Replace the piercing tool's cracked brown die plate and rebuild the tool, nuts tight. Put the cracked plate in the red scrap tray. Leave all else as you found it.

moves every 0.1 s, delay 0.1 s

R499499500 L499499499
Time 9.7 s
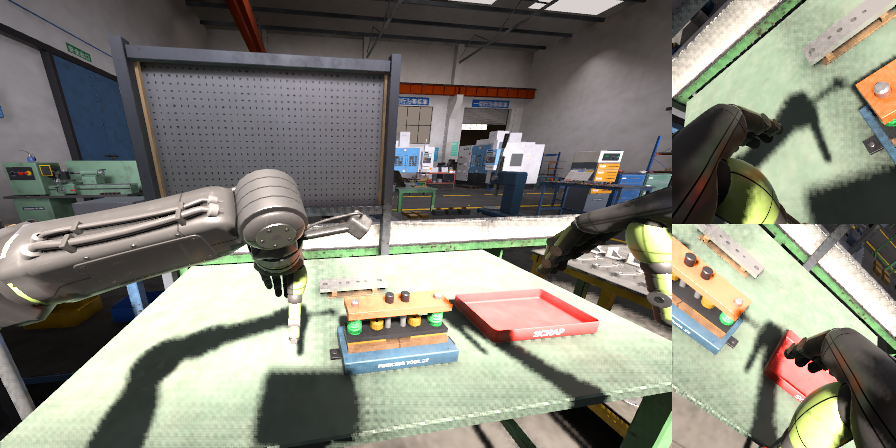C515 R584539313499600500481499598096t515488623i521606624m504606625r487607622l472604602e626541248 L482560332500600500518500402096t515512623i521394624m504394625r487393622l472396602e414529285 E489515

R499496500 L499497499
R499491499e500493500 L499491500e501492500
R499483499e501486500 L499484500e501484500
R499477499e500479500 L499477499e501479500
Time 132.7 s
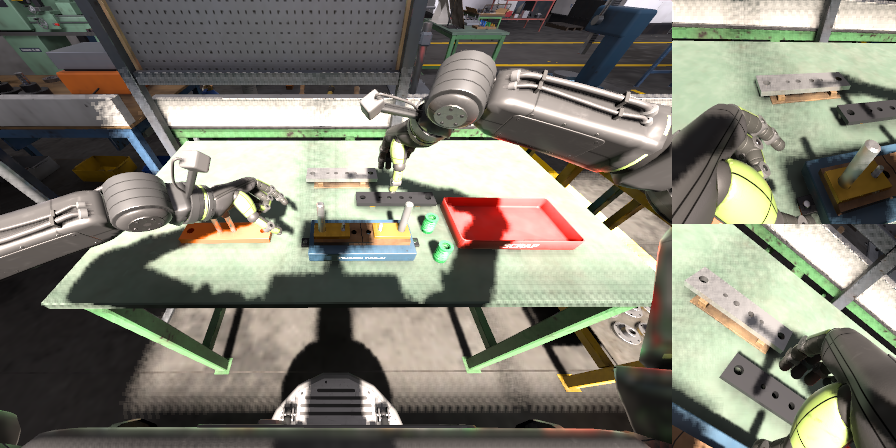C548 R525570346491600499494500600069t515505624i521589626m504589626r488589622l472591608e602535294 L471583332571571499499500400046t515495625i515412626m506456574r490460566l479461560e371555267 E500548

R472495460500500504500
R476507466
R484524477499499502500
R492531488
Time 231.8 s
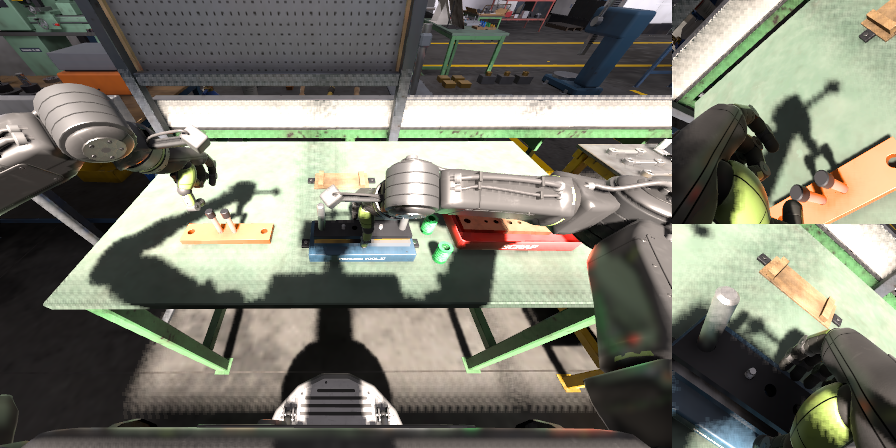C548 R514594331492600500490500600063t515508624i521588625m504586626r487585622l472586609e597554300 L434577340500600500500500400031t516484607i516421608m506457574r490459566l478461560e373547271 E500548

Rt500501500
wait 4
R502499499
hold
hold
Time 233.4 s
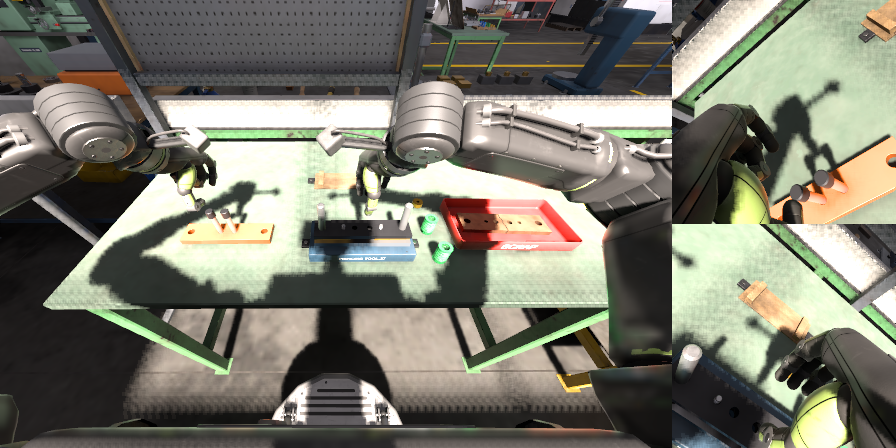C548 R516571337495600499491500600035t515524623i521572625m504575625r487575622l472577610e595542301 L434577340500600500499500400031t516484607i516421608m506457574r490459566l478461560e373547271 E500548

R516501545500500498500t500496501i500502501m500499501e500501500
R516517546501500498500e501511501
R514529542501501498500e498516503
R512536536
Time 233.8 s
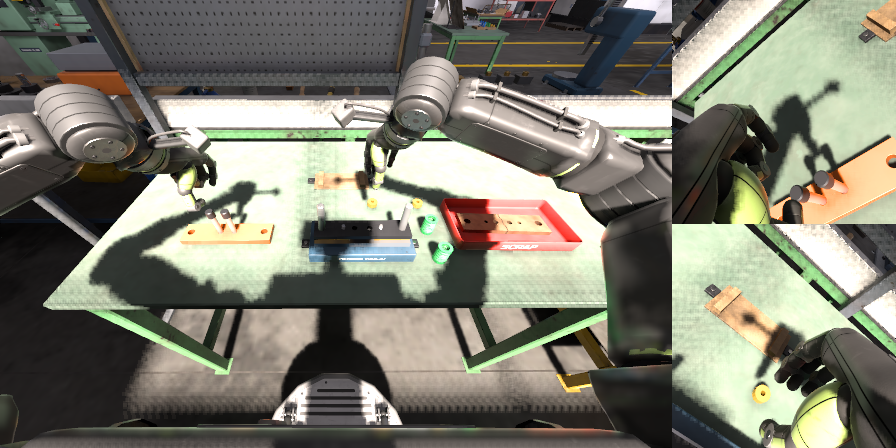C548 R522577356498600499492501600039t515520624i521574625m504574626r487575622l472577610e594545301 L434577340500600500499500400031t516484607i516421608m506457574r490459566l478461560e373547270 E500548

R511539529501500499500t500499500
R508535519501500499500
R504526510
R502514504501500499500
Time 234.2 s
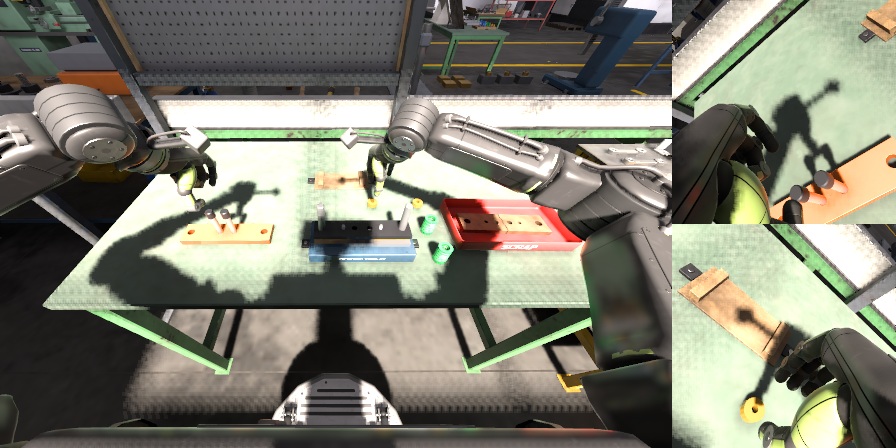C548 R525591365499600499492501600039t515520624i521574626m504574626r487575622l472577610e593553302 L434577340500600500499500400031t516484607i516421608m506457574r490459566l478461560e373547270 E500548

hold
hold
hold
R500506498
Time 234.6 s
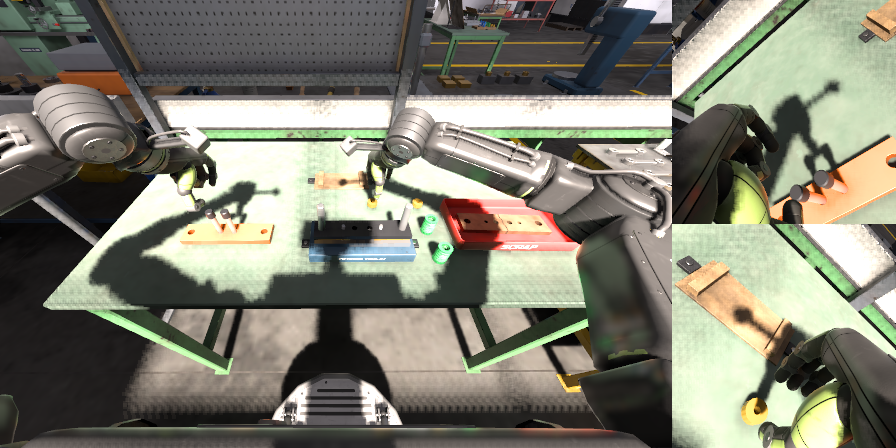C548 R525592366500600500492500600039t515520624i521574626m504574626r487575622l472577610e593554302 L434577340500600500499500400031t516484607i516421608m506457574r490459566l478461560e373547270 E500548

R500514498
R501521499
R501523499e501508499
R500520499
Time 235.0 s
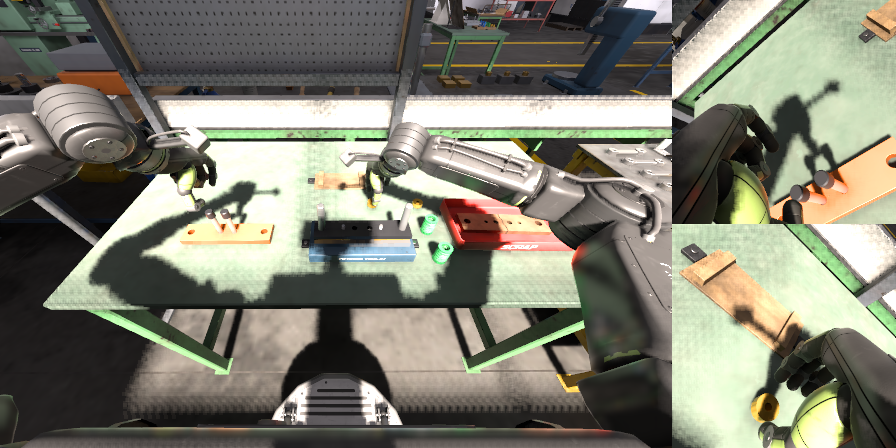C548 R525601366500600500492500600039t515520624i521574626m504574626r487575622l472577610e594557302 L434577340500600500499500400031t516484607i516421608m506457574r490459566l478461560e373547270 E500548

R500513499
R501507498
hold
hold
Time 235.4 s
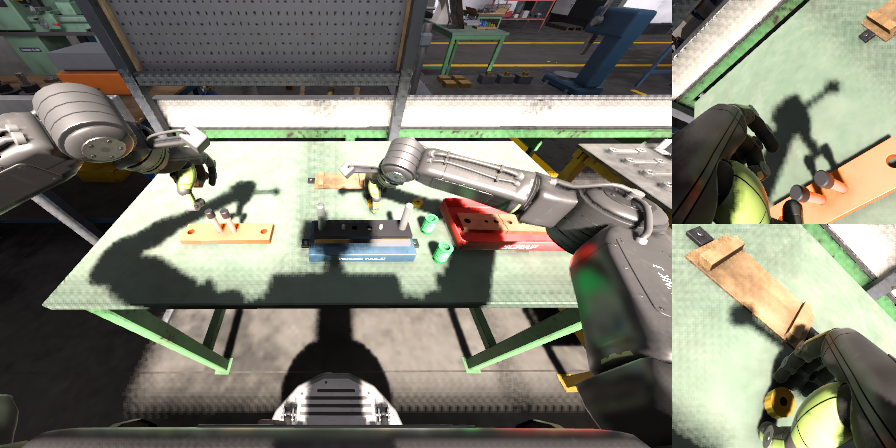C548 R525605366500600500492500600039t515520624i521574626m504574626r487575622l472577610e594559302 L434577340500600500499500400031t516484607i516421608m506457574r490459566l478461560e373547270 E500548

hold
Rt500505500i500494500m500494500r500494500l500496500
hold
Rt500505500i500494500m500494500r500494499l500496500
Rt500504500i500494500m500494500r500494499l500495500
Rt500504500i500494500m500494500r500494500
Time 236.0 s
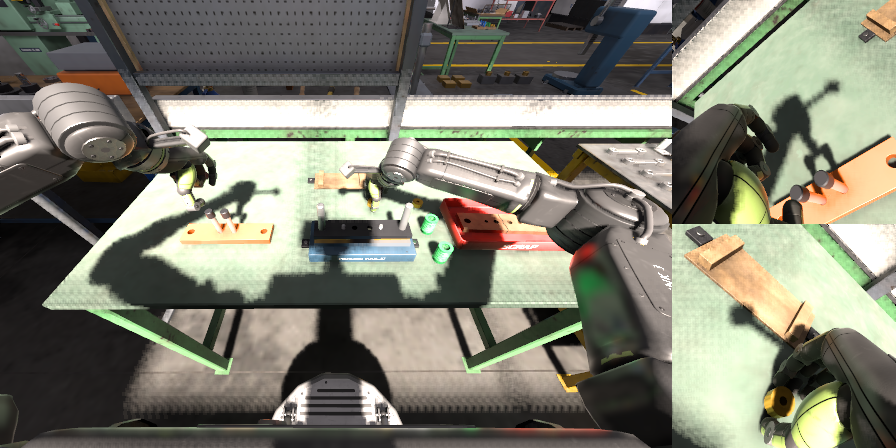C548 R525605366500600500492500600028t515525624i521568626m504568626r487568622l472572610e594559302 L434577340500600500499500400031t516484607i516421608m506457574r490459566l478461560e373547270 E500548

Rt500504500i500494500m500494500l501495500
Rt499500500i500498500r500495500l501494500
Rt500506499i500497499m500498499r500494500l500492500
Rt501512497i500495498m500498498
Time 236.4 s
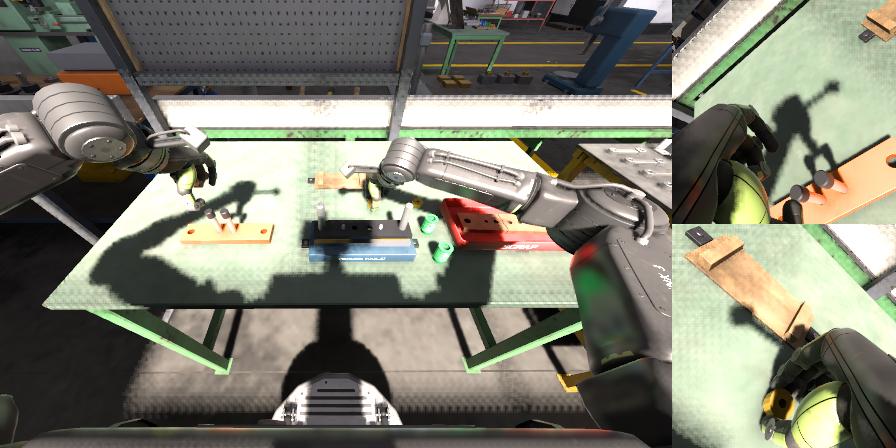C548 R525605366500600500492500600023t515525625i521563626m504563626r487562622l473565610e594559302 L434577340500600500499500400031t516484607i516421608m506457574r490459566l478461560e373547270 E500548

Rt502517496i499493498m500497498
Rt501515496
Rt501515496i499491497m500494498r500499500l500498500
Rt501514496
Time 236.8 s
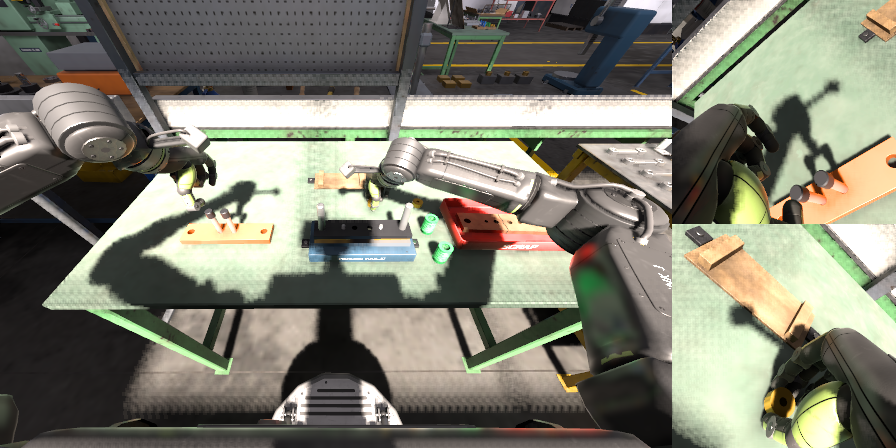C548 R525605366500600500492500600020t515528624i521564626m504564626r487558622l472560610e594559302 L434577340500600500499500400031t516484607i516421608m506457574r490459566l478461560e373547270 E500548

Ri500490497
hold
R500493500500499501500
R500484500500497501500
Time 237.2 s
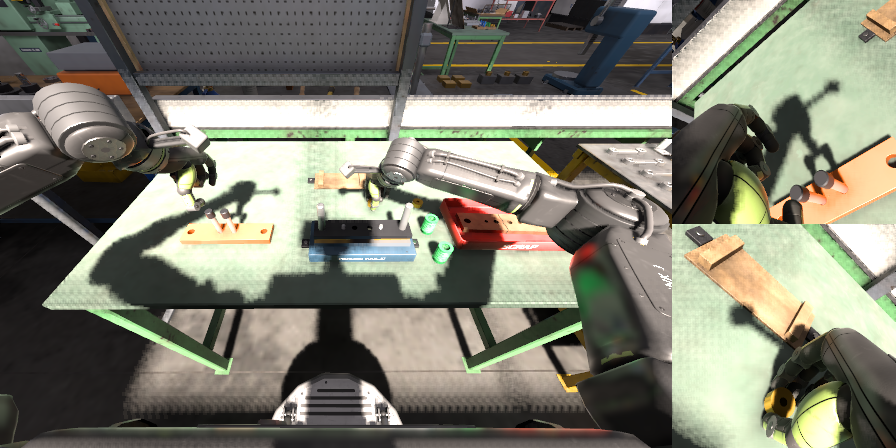C548 R525605366500600500492500600020t515528624i521563626m504564626r487557622l472559610e594559302 L434577340500600500499500400031t516484607i516421608m506457574r490459566l478461560e373547270 E500548

R497473496500493500500
R490465490500487500500
R479464482500483500500
R469472474500482500500
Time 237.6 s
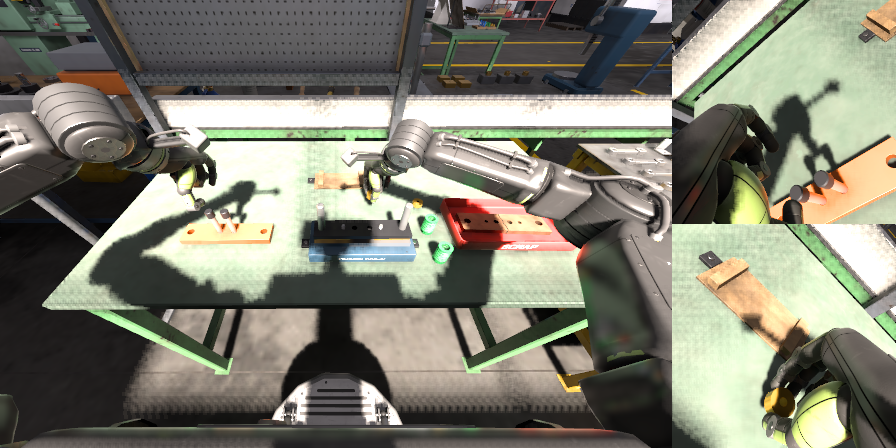C548 R522592363500600500478500598020t515528624i521563626m504564626r487557622l472559610e594553302 L434577340500600500499500400031t516484607i516421608m506457574r490459566l478461560e373547270 E500548

R464481467500482500500
R467486462500483501500e492493504
R475491458500484501500e500494500
R485497456500485500500
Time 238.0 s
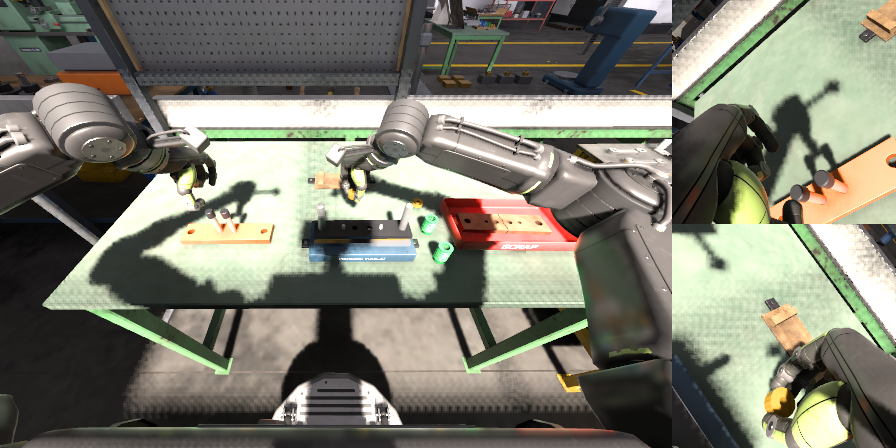C548 R507585349500600500453500588020t515528624i521563626m504564626r487557622l472559610e592550303 L434577340500600500499500400031t516484607i516421608m506457574r490459566l478461560e373547270 E500548

R493501459500487500500
R497500467500489501500
R499501477499493501500
R500500490499497500500
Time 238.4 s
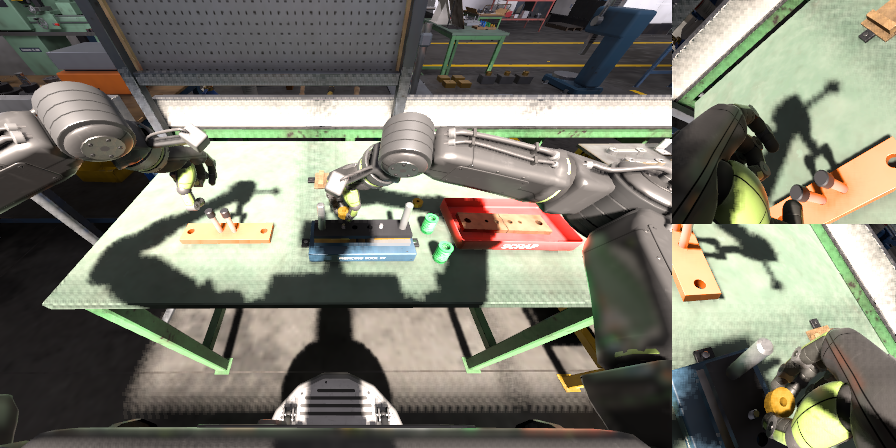C548 R504585333500600501438499578020t515528624i521563626m504564626r487557622l472559610e594551302 L434576340500600500499500400031t516484607i516421608m506457574r490459566l478461560e373547271 E500548

hold
hold
R501499499
hold
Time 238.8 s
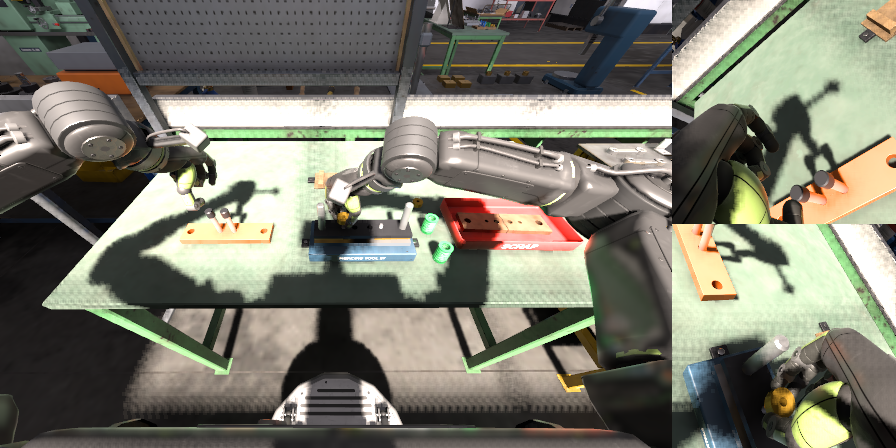C548 R503585332500600500437500577020t515528624i521563626m504564626r487557622l472559610e594551302 L434577340500600500499500400031t516484607i516421608m506457574r490459566l478461560e373547271 E500548

R501501499
R501503499
R501504498
R501503499
R501503499
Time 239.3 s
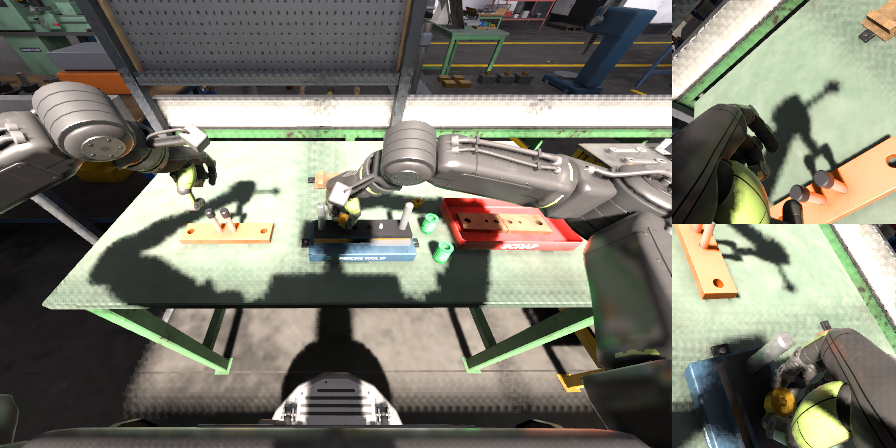C548 R503587331500600500437500578020t515528624i521563626m504564626r487557622l472559610e594552302 L434577340500600500499500400031t516484607i516421608m506457574r490459566l478461560e373547271 E500548

R501503499
R501503499
R501503499
R501503499
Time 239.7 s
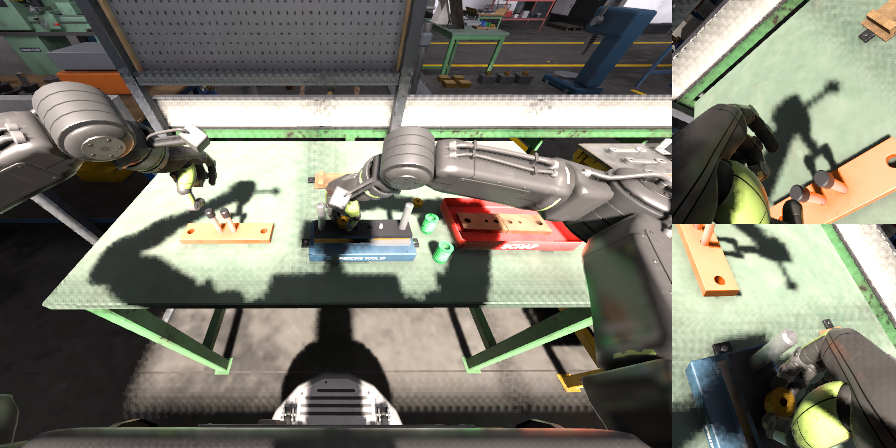C548 R503588332500600500437500578020t515528624i521563625m504564626r487557622l472559610e595553302 L434577340500600500499500400031t516484607i516421608m506457574r490459566l478461560e373547271 E500548

R501499499
hold
hold
hold
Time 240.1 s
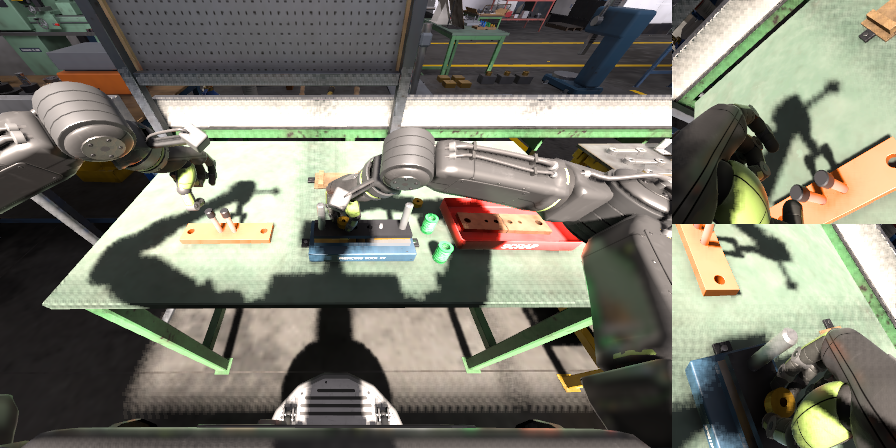C548 R503588332500600500437500578020t515528624i521563625m504564626r487557622l472559610e595553302 L434577340500600500499500400031t516484607i516421608m506457574r490459566l478461560e373547271 E500548

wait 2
R501499499500501500500
R501499499500506500500
R501499499500511500500
R501499499500513500500
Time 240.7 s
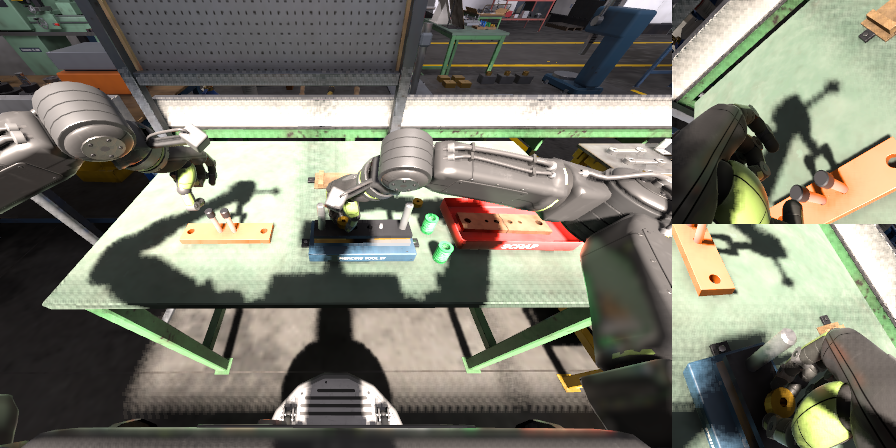C548 R504588332500600500444500583020t515528624i522563625m504564626r487557622l472559610e593552302 L434577340500600500499500400031t516484607i516421608m506457574r490459566l478461560e373547271 E500548

R500500499501513500500
R500500499501513500500
R501499499500516500500
R501500500499525500500
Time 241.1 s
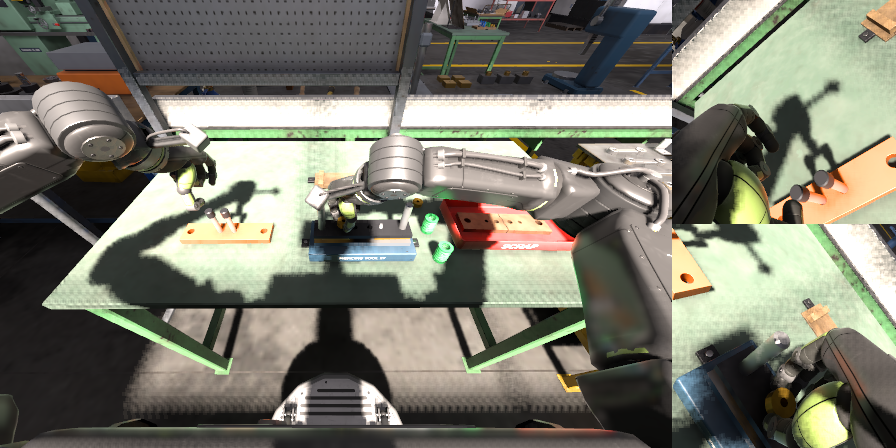C548 R503588332500600500463500593020t514528624i522563625m504564626r487557622l472559610e589551304 L434577340500600500499500400031t516484607i516421608m506457574r490459566l478461560e373547271 E500548

R500500500500536500500e470493513
R500500500500541500500e464486513
R500500500500538500500e466475509
R501499500500524499500
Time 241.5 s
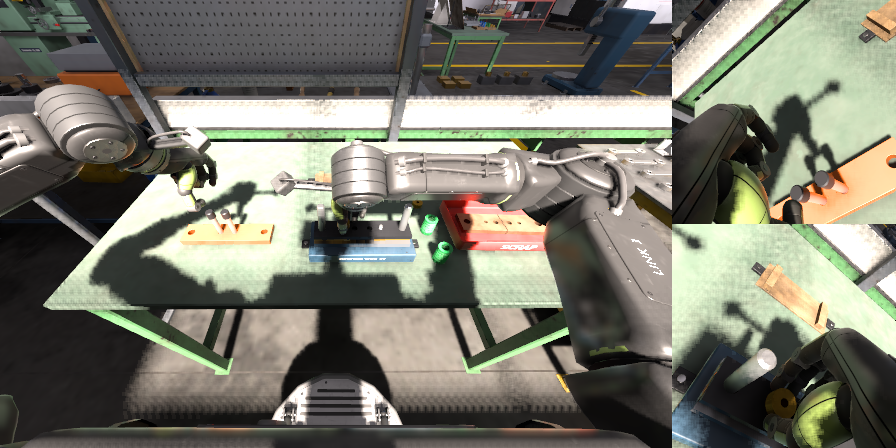C548 R503588332499600500517500599020t513528624i522562625m504564626r487557622l472559610e576545309 L434577340500600500500500400031t516484607i516421608m506457574r490459566l478461560e373547271 E500548

R501499499500509499500t505515496
hold
hold
R500500499t503511497i499494498m500496498e500495500
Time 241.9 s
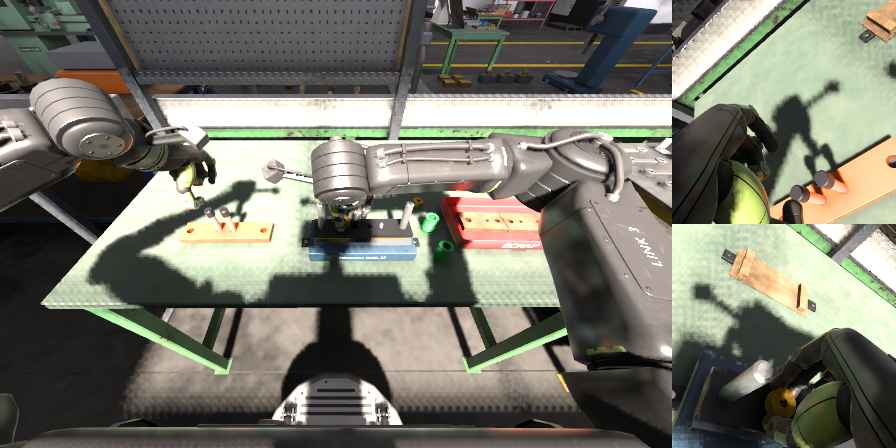C548 R504588332500600500525500597020t515528624i522563625m504563626r487557622l472559610e574543310 L434576340500600500500500400031t516484607i516421608m506457574r490459566l478461560e373547271 E500548

Rt500504499i500498499m500499499e500489499
Rt499499500i500501500m500501500r500501500l500501500
Rt500497500i500503500m500503500r500504500l500504500e501493499
R501498499t500495500i500505500m500505500r500506500l500506500
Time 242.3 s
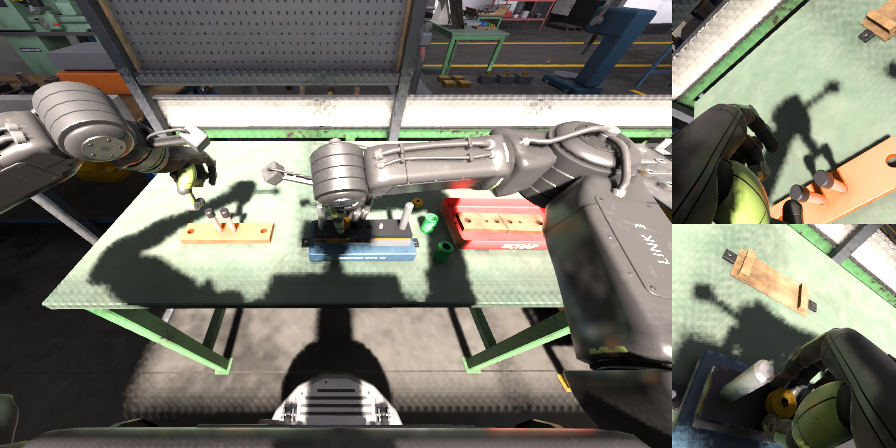C548 R503589332500600500525500597024t514526624i522565625m504566626r487558622l472560610e574540309 L434577340500600500499500400031t516484607i516421608m506457574r490459566l478461560e373547271 E500548

Rt501489500i500512500m500512500r500512500l500516500
R502498499500498501500t501493500i500509500m500509500r500512500
R503498499500497501500t501497500m500505500r500512500l501511499
R502498498500497500500
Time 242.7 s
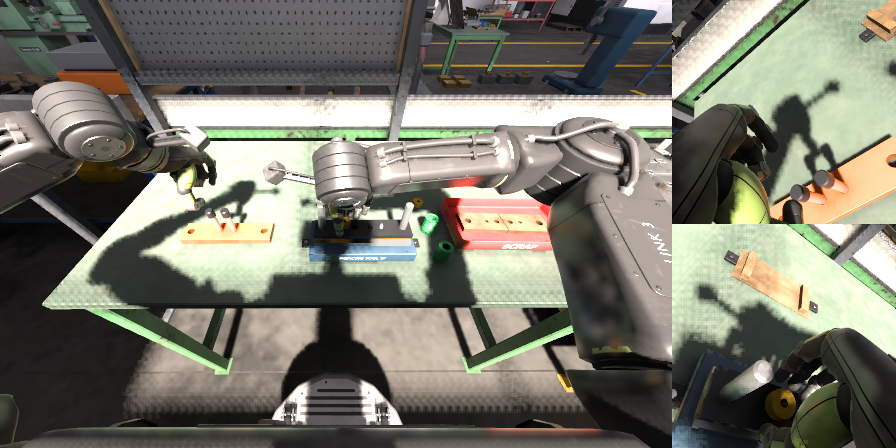C548 R504588332500600500523500597042t515518624i522575625m504576626r487572622l472576609e575539309 L434577340500600500500500400031t516484607i516421608m506457574r490459566l478461560e374547271 E500548

Rt500501500m500499500r500503500
hold
hold
R487499502
R475499503500501500500
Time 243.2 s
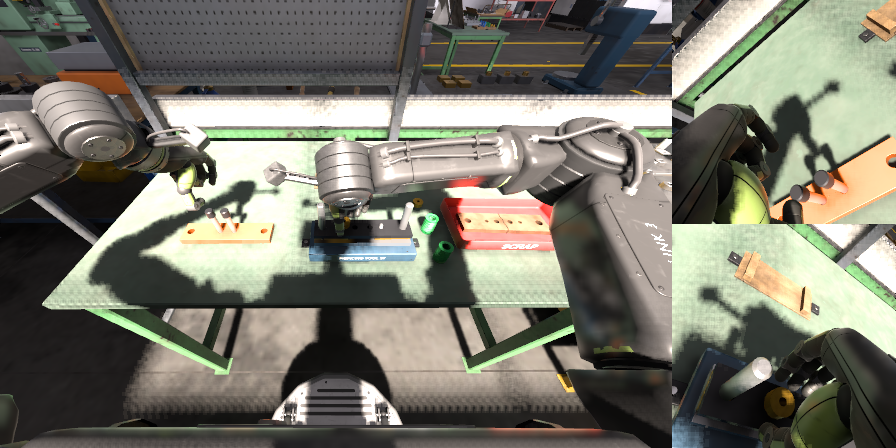C548 R503588332500600500521500598041t515519624i521575625m504575625r487575622l473578609e573539309 L434577340500600500499500400031t516484607i516421608m506457574r490459566l478461560e373547271 E500548

R479499495e477496504
R492499487e491489500
R506499487e504486497
R515499491e513491496
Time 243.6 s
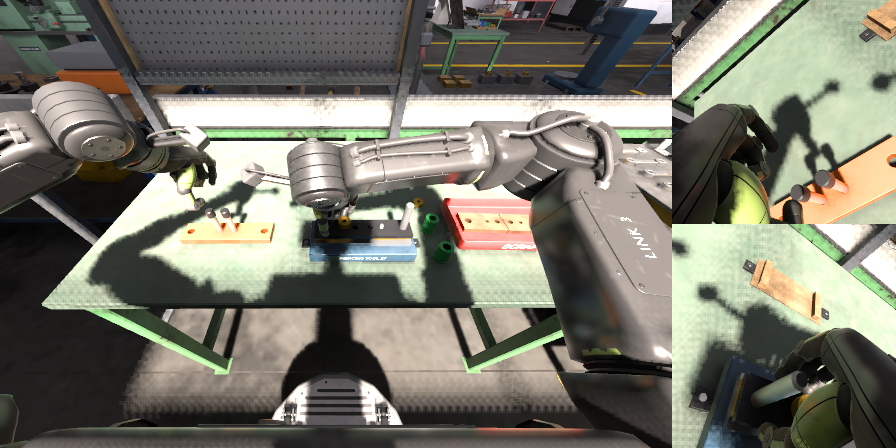C548 R496588330500600500522500598041t515519624i521575625m504575625r487579622l473578609e568536310 L434577340500600500500500400031t516484607i516421608m506457574r490459566l478461560e374547270 E500548

R519500493r500494499e517497496
R520500493r500493499
R520500494m500494499
R519500496m500492498r501500500
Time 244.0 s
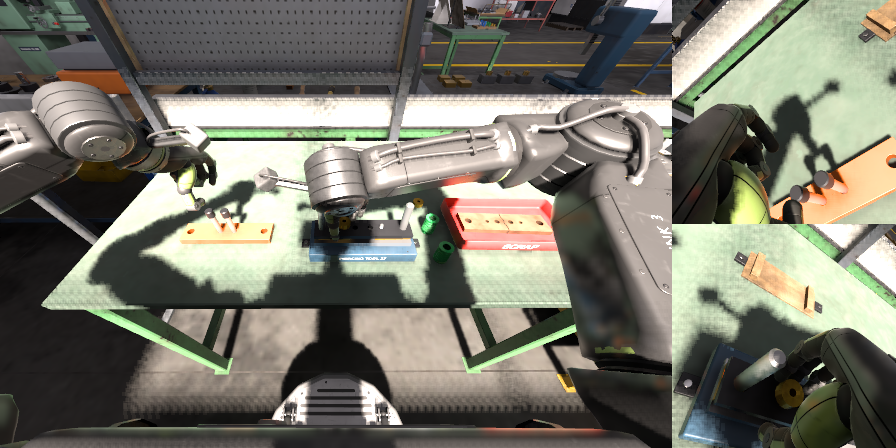C548 R503588328500600501522499598045t515519624i522578626m504579626r487574621l473578609e575535308 L434577339500600500499500400031t516484607i516421608m506457574r490459566l478461560e374547270 E500548

R515500504i498495499r500501500
R507500512i498493499m500499500r500502500
R484499515i499496500m500501501
R463499510i500500501
